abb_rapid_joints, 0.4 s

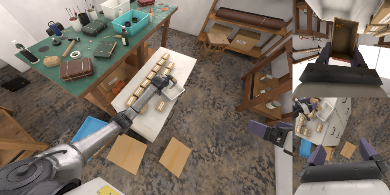R joints 49 70 -29 128 -101 76 27, 470 -311 380, 57 33 -75, 42 -90 -8, 94. L joints 37 -1 -18 73 -161 51 168, 727 61 148, 76 -37 -54, 46 89 5, 54. Torso joints 388. Base. Head 26 60. Camera 220 29 720, 45 22 -87, 43 -90 0
T_ROB_R: MoveAbsJ [48.9,69.9,-29.1,128.3,-101.5,76.4,27.1], vmax, fine, tool0;
T_ROB_R: g_MoveTo 94.0;
T_ROB_L: MoveAbsJ [37.4,-0.8,-18.0,72.6,-161.4,51.4,167.7], vmax, fine, tool0;
T_ROB_L: g_MoveTo 53.7;
Set_torso [387.8];
Set_base [0.0,0.0,0.0];
Set_head [25.8,60.2];

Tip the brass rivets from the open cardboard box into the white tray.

T_ROB_L: MoveAbsJ [30.7,-6.3,-11.6,73.0,-155.3,32.3,155.4], vmax, fine, tool0;
T_ROB_L: g_MoveTo 51.1;
